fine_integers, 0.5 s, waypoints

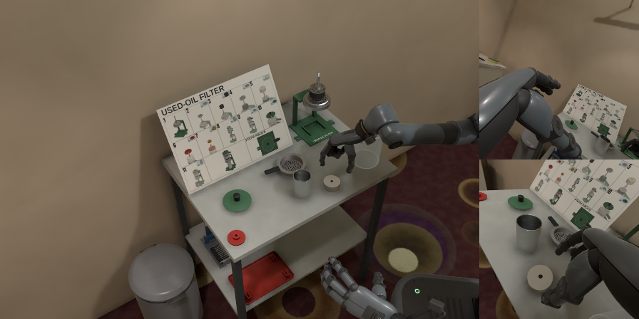R 494 -210 809, 10 28 -95, 94 -35 -1, 46, tips 17 4 124, 27 88 125, 6 44 75, -13 40 67. L 455 296 991, 23 -92 -31, -92 -10 -38, 96, tips 17 13 122, 29 -106 123, 6 -107 125, -18 -107 121. Base. Camera 558 924 1978, 15 -69 -71, -99 -16 -6
49376,-20994,80862,-24169,-16691,-3616,4603,1701,356,12360,2736,8849,12514,560,4369,7480,-1310,4020,6663,45494,29568,99116,14188,-16701,14251,9600,1685,1262,12196,2906,-10595,12350,560,-10687,12460,-1799,-10704,12098,0,0,0

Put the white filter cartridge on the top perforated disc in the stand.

49989,-19364,74717,-24162,-16687,-3608,4640,1623,384,12357,2728,8868,12513,560,4369,7433,-1332,4031,6613,45506,29552,99115,14190,-16696,14253,9600,1683,1261,12196,2905,-10594,12350,560,-10685,12460,-1800,-10705,12098,1,-1,0
